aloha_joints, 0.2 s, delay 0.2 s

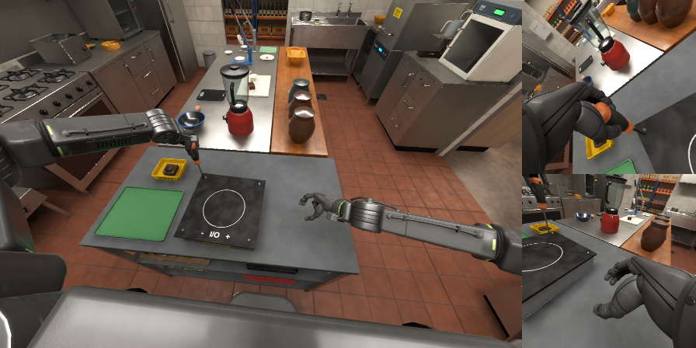R joints 63 63 -101 123 24 -27 91, 417 -117 173, -10 51 -85, 98 21 1, 44, tips 13 11 105, 20 68 105, 6 68 105, -8 34 55, -18 33 50. L joints 101 59 -119 99 60 -47 60, 578 309 260, -3 0 -100, -100 -8 3, 25, tips 12 -20 104, 20 -57 106, 5 -58 106, -9 -36 47, -18 -35 43. Torso joints 918. Base. Head 6 52. Camera 129 8 722, 62 6 -78, 10 -99 0
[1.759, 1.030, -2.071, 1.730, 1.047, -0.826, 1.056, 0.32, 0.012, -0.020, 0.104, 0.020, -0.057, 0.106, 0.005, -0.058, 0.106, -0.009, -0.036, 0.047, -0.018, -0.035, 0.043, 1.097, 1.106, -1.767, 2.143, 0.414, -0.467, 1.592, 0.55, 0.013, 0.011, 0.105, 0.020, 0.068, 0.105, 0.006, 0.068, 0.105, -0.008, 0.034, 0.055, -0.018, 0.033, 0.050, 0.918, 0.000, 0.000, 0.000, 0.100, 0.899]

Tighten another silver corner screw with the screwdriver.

[1.765, 0.709, -2.117, 1.551, 1.130, -1.431, 2.073, 0.13, 0.014, -0.039, 0.098, 0.019, -0.048, 0.103, 0.005, -0.047, 0.102, -0.009, -0.036, 0.046, -0.018, -0.035, 0.043, 1.096, 1.106, -1.766, 2.143, 0.412, -0.466, 1.593, 0.55, 0.013, 0.011, 0.105, 0.020, 0.068, 0.105, 0.006, 0.068, 0.105, -0.008, 0.034, 0.054, -0.018, 0.033, 0.050, 0.918, 0.000, 0.000, 0.000, 0.100, 0.899]
